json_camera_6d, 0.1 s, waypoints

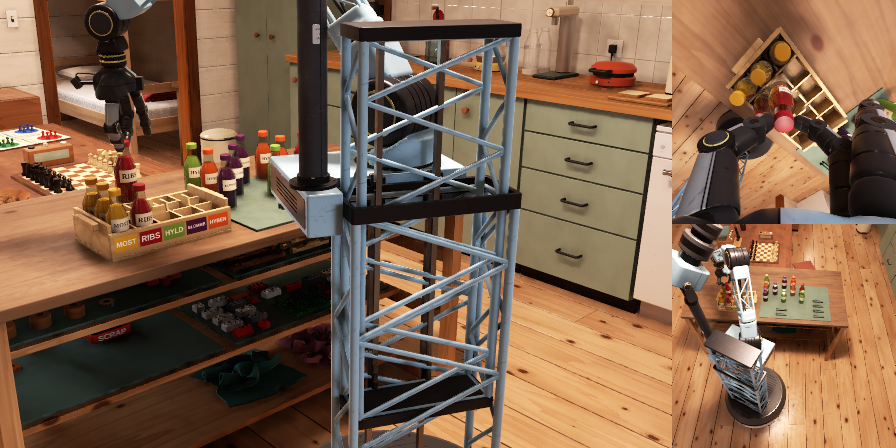R -508 -201 1825, 1 92 40, 7 -40 91, 22, tips 0 -24 175, 30 105 172, 0 22 177, -30 95 177. Base. Camera 1464, 0 -95 -33
{"arm": {"position": [-0.508, -0.201, 1.825], "rotation": [-0.997, -0.023, 0.067, 0.071, -0.398, 0.915], "gripper": 0.022, "thumb": [0.000, -0.024, 0.175], "index": [0.030, 0.105, 0.172], "middle": [0.000, 0.022, 0.177], "ring": [-0.030, 0.095, 0.177]}, "base": [0.000, 0.000, 0.000]}

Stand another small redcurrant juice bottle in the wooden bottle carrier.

{"arm": {"position": [-0.505, -0.197, 1.827], "rotation": [-0.998, -0.026, 0.061, 0.066, -0.396, 0.916], "gripper": 0.008, "thumb": [0.000, -0.009, 0.169], "index": [0.030, 0.109, 0.169], "middle": [0.000, -0.002, 0.167], "ring": [-0.030, 0.095, 0.177]}, "base": [0.000, 0.000, -0.001]}
